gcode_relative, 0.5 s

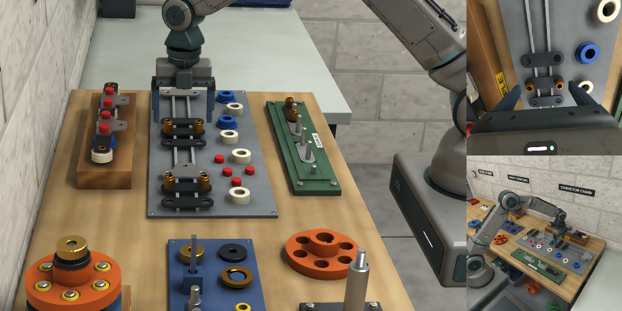R 596 -229 47, -1 0 -100, -100 0 1, 98. Base. Camera 643 1259 698, -9 -89 -44, -100 8 5

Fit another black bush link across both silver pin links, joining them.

G91 G1 X0.0 Y0.1 Z-14.8
